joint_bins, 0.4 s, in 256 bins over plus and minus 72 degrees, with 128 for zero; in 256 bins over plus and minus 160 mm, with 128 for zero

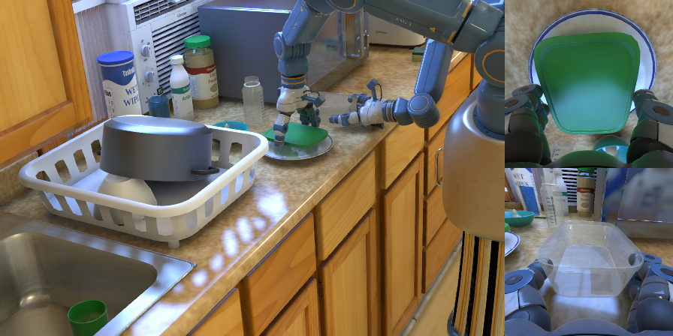R joints 41 84 24 118 -28 -88 38, 521 -142 28, 99 -1 -14, -1 -100 0, 92, tips 0 -57 116, 15 59 117, -15 56 117. L joints -2 62 10 80 -41 47 -60, 561 75 59, 3 0 -100, 12 99 0, 112, tips 0 68 116, 15 -67 118, -15 -66 118. Torso joints 340. Camera -271 1563 771, 49 -76 -43, -86 -51 -8

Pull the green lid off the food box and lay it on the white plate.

128 128 128 128 128 128 128 209 128 103 130 128 150 128 127 148 129 129 130 127 128 127 125 128 216 128 128 128 128 128 128 128 128 128 128
